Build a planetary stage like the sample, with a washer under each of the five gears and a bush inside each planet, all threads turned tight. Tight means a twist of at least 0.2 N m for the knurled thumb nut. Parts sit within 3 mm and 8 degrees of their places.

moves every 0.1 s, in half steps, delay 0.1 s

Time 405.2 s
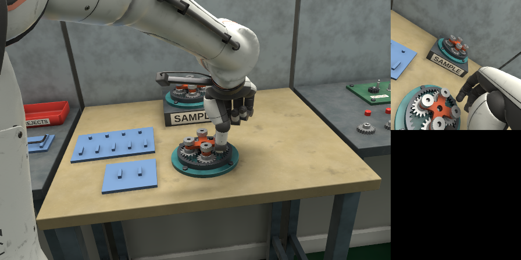C528 R509597421501600506510494599038t521526665i521607667m509562605r486557594l469556584e464498299

R519408486
R535406476
R541422468
R540438470
R530458479
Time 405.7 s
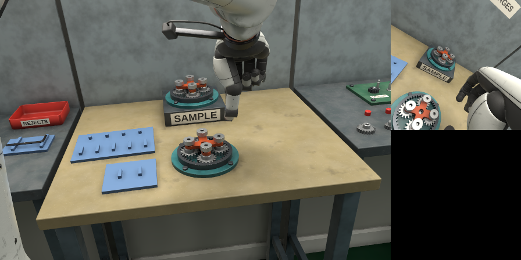C528 R516573416501600506510493599038t521526665i521607667m509562605r486557594l469556585e462497292

R516478489
hold
hold
hold
hold
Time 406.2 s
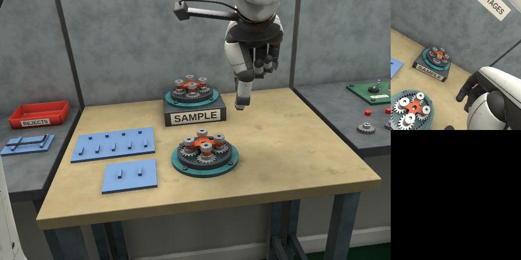C528 R519569414501600506510494599038t521526665i521607667m509562605r486557594l469556585e462497292

hold
hold
hold
hold
hold
